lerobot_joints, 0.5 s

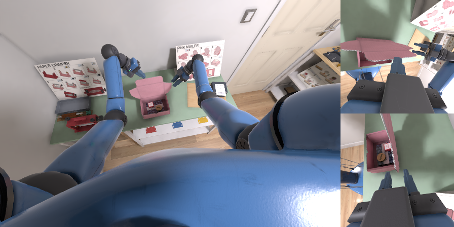R joints 10 41 50 41 -99 -96, 651 -172 984, -2 67 -75, 100 1 -2, 34. L joints -7 40 79 33 -107 21, 651 34 1109, 7 -53 -84, 1 -85 53, 0. Torso joints 764. Base. Camera 90 -14 1668, 42 -10 -90, -22 -97 0
{"right_j1.pos": 10.4, "right_j2.pos": 41.2, "right_j3.pos": 50.3, "right_j4.pos": 41.3, "right_j5.pos": -99.3, "right_j6.pos": -96.3, "right_grip.pos": 36, "left_j1.pos": -6.5, "left_j2.pos": 40.4, "left_j3.pos": 78.7, "left_j4.pos": 32.9, "left_j5.pos": -107.2, "left_j6.pos": 21.3, "left_grip.pos": 0, "t1.pos": 764.0, "forward.pos": 0.0, "left.pos": 0.0, "turn_left.pos": 0.0}

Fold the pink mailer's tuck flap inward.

{"right_j1.pos": 10.4, "right_j2.pos": 41.3, "right_j3.pos": 50.1, "right_j4.pos": 41.3, "right_j5.pos": -99.3, "right_j6.pos": -96.3, "right_grip.pos": 36, "left_j1.pos": -6.5, "left_j2.pos": 38.7, "left_j3.pos": 79.0, "left_j4.pos": 32.6, "left_j5.pos": -105.7, "left_j6.pos": 20.6, "left_grip.pos": 0, "t1.pos": 763.9, "forward.pos": 0.2, "left.pos": 0.0, "turn_left.pos": 0.0}
